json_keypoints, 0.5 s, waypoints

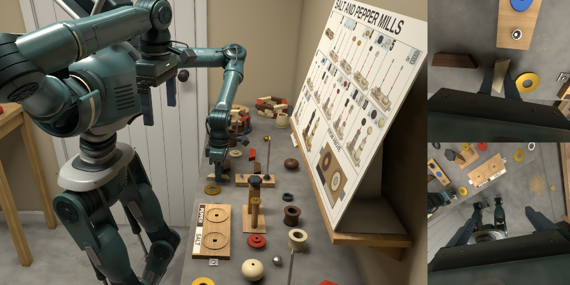R 300 -184 366, 0 0 -100, 0 -100 0, 110. L 349 115 16, 0 -1 -100, 12 -99 1, 23. Base. Camera 646 -853 662, -28 85 -45, 95 31 0
{"right": {"points": [300.3, -184.5, 486.4, 300.3, -119.4, 366.4, 300.3, -249.4, 366.4]}, "left": {"points": [348.8, 115.7, 135.6, 351.3, 93.5, 15.8, 346.3, 135.9, 15.4]}, "base": [0.0, 0.0, 0.000]}

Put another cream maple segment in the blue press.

{"left": {"points": [348.7, 120.9, 190.2, 350.0, 109.9, 70.3, 347.5, 129.7, 70.2]}, "base": [0.1, -0.2, 0.000]}
